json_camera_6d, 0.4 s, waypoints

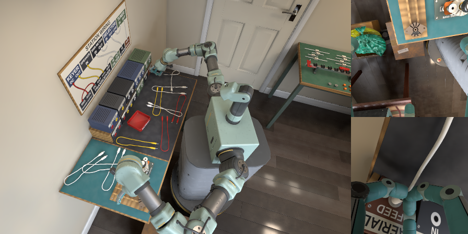R -165 -348 1632, -52 35 78, -25 81 -53, 0, tips 0 -10 132, 0 1 133, -9 5 132. L -157 300 850, -5 56 83, -6 -83 55, 142, tips 0 82 147, 71 -41 147, -71 -41 147. Base. Camera 1190, 5 -56 -83
{"right": {"position": [-0.165, -0.348, 1.632], "rotation": [0.819, 0.469, 0.332, -0.248, 0.810, -0.532], "gripper": 0.000, "thumb": [0.000, -0.010, 0.132], "index": [0.000, 0.001, 0.133], "middle": [-0.009, 0.005, 0.132]}, "left": {"position": [-0.157, 0.300, 0.850], "rotation": [-0.997, 0.020, -0.075, -0.058, -0.830, 0.555], "gripper": 0.142, "thumb": [0.000, 0.082, 0.147], "index": [0.071, -0.041, 0.147], "middle": [-0.071, -0.041, 0.147]}, "base": [0.000, 0.000, 0.000]}

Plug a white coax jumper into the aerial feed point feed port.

{"right": {"position": [-0.179, -0.351, 1.631], "rotation": [0.815, 0.470, 0.339, -0.244, 0.809, -0.534], "gripper": 0.000, "thumb": [0.000, -0.007, 0.131], "index": [-0.005, -0.003, 0.128], "middle": [-0.003, 0.002, 0.129]}, "left": {"position": [-0.158, 0.300, 0.850], "rotation": [-0.997, 0.020, -0.075, -0.058, -0.830, 0.555], "gripper": 0.142, "thumb": [0.000, 0.082, 0.147], "index": [0.071, -0.041, 0.147], "middle": [-0.071, -0.041, 0.147]}, "base": [0.000, 0.000, 0.000]}
